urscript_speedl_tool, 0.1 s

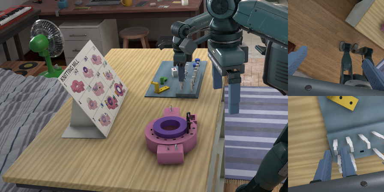R 91 709 1509, -3 100 0, 23 0 97, 18. L 139 413 766, 0 100 0, -11 0 99, 110. Base. Camera 800, -5 46 89, 100 10 0

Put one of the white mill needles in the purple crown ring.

speedl(in_tool([0.003, 0.001, 0.093, 0.00, 0.00, 0.00]), a=5) # right
rq_move(213) # right
speedl(in_tool([0.000, 0.000, 0.000, 0.00, 0.00, 0.00]), a=5) # left
rq_move(0) # left
set_base([0.000, 0.000, 0.00])
